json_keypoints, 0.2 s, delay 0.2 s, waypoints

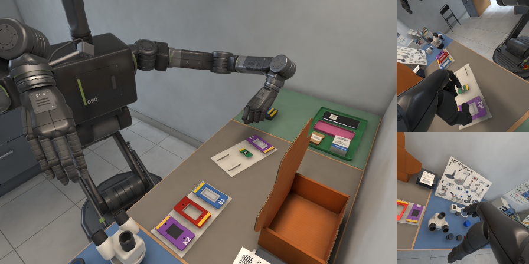R 508 -205 1104, 0 0 -100, 99 -17 0, 96, tips 15 -12 123, 21 106 124, 4 106 125, -13 107 122, -28 104 102. L 488 408 884, -1 0 -100, 1 100 0, 23, tips 16 -21 107, 16 -74 108, 6 -44 73, -10 -40 65, -21 -39 59. Base. Camera 948 -251 1438, -61 51 -61, 65 76 -2
{"right": {"points": [508.4, -205.5, 1224.1, 451.2, -195.5, 1104.2, 565.5, -215.2, 1104.1], "thumb": [14.9, -12.0, 123.1], "index": [21.1, 105.6, 124.2], "middle": [3.9, 106.3, 125.3], "ring": [-12.5, 106.7, 121.6], "little": [-28.1, 104.4, 102.2]}, "left": {"points": [488.3, 407.7, 1004.1, 487.9, 429.3, 884.2, 487.4, 386.8, 884.1], "thumb": [16.2, -21.2, 106.7], "index": [16.3, -73.8, 108.0], "middle": [6.1, -43.7, 73.2], "ring": [-9.7, -40.3, 65.2], "little": [-21.1, -39.3, 58.8]}, "base": [0.0, 0.0, 0.000]}

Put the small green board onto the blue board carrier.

{"right": {"points": [508.0, -206.4, 1224.2, 450.8, -196.3, 1104.2, 565.2, -215.9, 1104.2]}, "left": {"points": [527.3, 333.1, 959.4, 527.6, 352.0, 839.4, 526.6, 314.4, 839.4], "thumb": [16.4, -23.7, 106.0], "index": [17.1, -69.7, 107.0], "middle": [6.5, -43.6, 73.1], "ring": [-9.7, -40.5, 65.6], "little": [-21.6, -39.2, 59.3]}, "base": [-0.1, 0.4, 0.000]}
